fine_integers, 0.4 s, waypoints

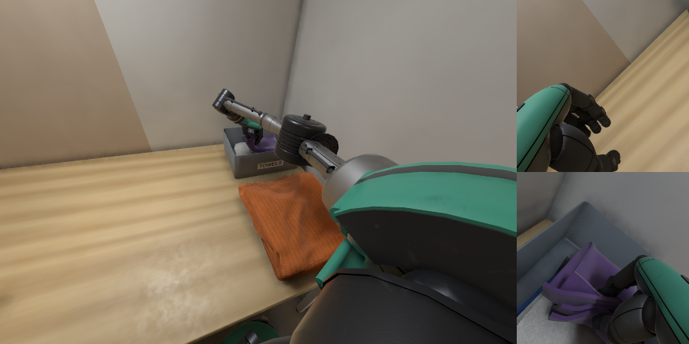R 602 -519 119, 0 -13 -99, -32 -94 12, 4, tips 11 36 124, 22 54 126, 10 57 127, -13 47 121, -27 49 109. L 568 240 181, 30 -24 -93, -70 60 -38, 30, tips 15 -24 124, 21 -70 125, 4 -69 125, -12 -70 122, -28 -71 109. Base. Head -43 36. Camera 118 -60 507, 52 -56 -65, -68 -73 8
60246,-51892,11937,29740,-4932,273,403,1137,3603,12417,2200,5358,12597,1020,5655,12683,-1264,4725,12105,-2735,4883,10890,56760,24044,18128,-12207,26573,-5163,3009,1536,-2435,12411,2082,-6964,12547,397,-6923,12490,-1238,-6997,12186,-2777,-7141,10904,0,0,0,-7508,6203

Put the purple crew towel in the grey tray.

60346,-51638,11692,29750,-4944,273,0,2170,7961,9911,1850,2846,11275,517,3951,11786,-1156,4260,11841,-2734,4879,10890,56766,24059,18112,-12208,26573,-5167,3013,1525,-2446,12410,2076,-7039,12538,394,-6918,12493,-1213,-6937,12121,-2836,-7081,10984,1,-10,6,-7505,6203
